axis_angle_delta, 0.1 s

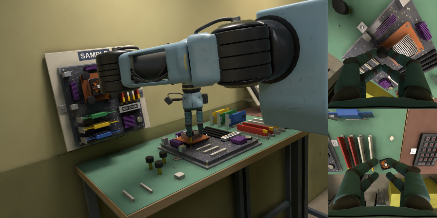R 385 -326 126, 0 0 -100, 0 -100 0, 16, tips 19 -16 131, 19 16 131, -19 16 131, -19 -17 131. L 426 49 73, 0 0 -100, 74 -67 0, 18, tips 18 16 130, 19 -17 131, -19 -5 127, -19 5 126. Base. Camera -227 592 350, 82 -54 -22, -57 -82 -11

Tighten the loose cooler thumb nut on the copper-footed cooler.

right position: 0.0 0.0 0.0; thumb: 0.0 0.0 0.0; index: 0.0 0.1 0.0; middle: 0.0 0.0 0.0; ring: 0.0 0.1 0.0
left position: -0.5 1.2 0.1; rotation: -0.01 0.00 -1.00 41.3; gripper: 0.3; thumb: 0.0 -2.4 -1.2; index: 0.0 3.5 -2.1; middle: 0.0 2.2 -1.4; ring: 0.0 -2.2 -1.4
base: 0.0 0.0 0.0
